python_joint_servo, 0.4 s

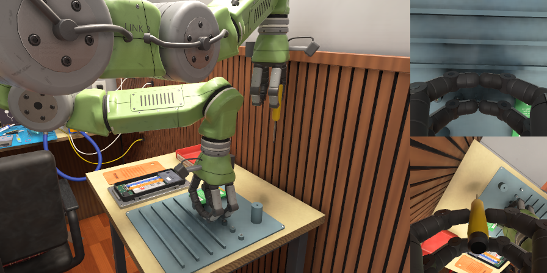R joints -12 35 38 45 107 163 -89, 627 -87 1061, 0 0 -100, -89 -46 0, 11, tips 19 -14 130, 18 13 131, -18 6 130, -18 -6 130. L joints -32 14 33 47 140 121 73, 485 -62 837, -7 1 -100, 13 99 0, 0, tips 18 7 130, 18 -6 129, -18 -8 131, -18 8 131. Torso joints 770. Base. Camera 116 -478 1218, 61 72 -34, 76 -65 0
right.servo_j([-0.203, 0.615, 0.657, 0.783, 1.865, 2.839, -1.550])
right.gripper.move(0.011)
right.move_thumb(0.019, -0.014, 0.130)
right.move_index(0.018, 0.013, 0.131)
right.move_middle(-0.018, 0.006, 0.130)
right.move_ring(-0.018, -0.006, 0.130)
left.servo_j([-0.559, 0.245, 0.569, 0.825, 2.448, 2.104, 1.279])
left.gripper.move(0.000)
left.move_thumb(0.018, 0.007, 0.130)
left.move_index(0.018, -0.006, 0.129)
left.move_middle(-0.018, -0.008, 0.131)
left.move_ring(-0.018, 0.008, 0.131)
torso.move(0.770)
base.move(0.000, 0.000, 0.000)

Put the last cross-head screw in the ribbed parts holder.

right.gripper.move(0.000)
right.move_thumb(0.019, -0.006, 0.125)
right.move_index(0.018, -0.001, 0.123)
right.move_middle(-0.018, -0.005, 0.122)
right.move_ring(-0.018, 0.006, 0.122)
left.servo_j([-0.558, 0.252, 0.560, 0.820, 2.454, 2.094, 1.283])
left.move_thumb(0.018, 0.006, 0.129)
left.move_index(0.018, -0.005, 0.129)
left.move_middle(-0.018, -0.005, 0.129)
left.move_ring(-0.018, 0.005, 0.129)
